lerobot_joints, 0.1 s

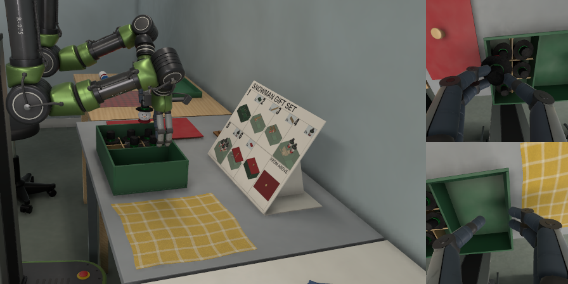R joints -3 -6 118 43 -110 98, 407 -132 153, 3 1 -100, 18 -98 0, 37, tips 0 -28 145, 12 27 147, -12 26 147. L joints -3 -12 129 41 -107 111, 367 139 180, 0 1 -100, 4 -100 -1, 18, tips 0 18 145, 12 -18 147, -12 -17 146. Torso joints 697. Base. Camera 324 -1352 636, 18 91 -37, 98 -16 8
{"right_j1.pos": -3.0, "right_j2.pos": -5.8, "right_j3.pos": 117.9, "right_j4.pos": 43.1, "right_j5.pos": -109.7, "right_j6.pos": 98.0, "right_grip.pos": 30, "right_thumb_x.pos": 0.0, "right_thumb_y.pos": -27.9, "right_thumb_z.pos": 145.4, "right_index_x.pos": 11.5, "right_index_y.pos": 26.8, "right_index_z.pos": 146.6, "right_middle_x.pos": -11.5, "right_middle_y.pos": 26.5, "right_middle_z.pos": 146.9, "left_j1.pos": -2.8, "left_j2.pos": -11.9, "left_j3.pos": 128.6, "left_j4.pos": 41.3, "left_j5.pos": -107.2, "left_j6.pos": 111.0, "left_grip.pos": 14, "left_thumb_x.pos": 0.0, "left_thumb_y.pos": 17.7, "left_thumb_z.pos": 144.9, "left_index_x.pos": 11.5, "left_index_y.pos": -18.2, "left_index_z.pos": 146.5, "left_middle_x.pos": -11.5, "left_middle_y.pos": -16.8, "left_middle_z.pos": 146.5, "t1.pos": 697.4, "forward.pos": 0.0, "left.pos": 0.0, "turn_left.pos": 0.0}

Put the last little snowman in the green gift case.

{"right_j1.pos": -3.0, "right_j2.pos": -5.8, "right_j3.pos": 117.8, "right_j4.pos": 43.1, "right_j5.pos": -109.6, "right_j6.pos": 97.9, "right_grip.pos": 30, "right_thumb_x.pos": 0.0, "right_thumb_y.pos": -28.0, "right_thumb_z.pos": 145.4, "right_index_x.pos": 11.5, "right_index_y.pos": 26.9, "right_index_z.pos": 146.5, "right_middle_x.pos": -11.5, "right_middle_y.pos": 26.6, "right_middle_z.pos": 146.9, "left_j1.pos": -17.7, "left_j2.pos": -17.0, "left_j3.pos": 132.4, "left_j4.pos": 41.0, "left_j5.pos": -104.7, "left_j6.pos": 112.1, "left_grip.pos": 3, "left_thumb_x.pos": 0.0, "left_thumb_y.pos": 10.2, "left_thumb_z.pos": 142.3, "left_index_x.pos": 11.5, "left_index_y.pos": -11.5, "left_index_z.pos": 144.3, "left_middle_x.pos": -11.5, "left_middle_y.pos": -10.0, "left_middle_z.pos": 143.8, "t1.pos": 697.4, "forward.pos": -0.2, "left.pos": 0.1, "turn_left.pos": 0.0}
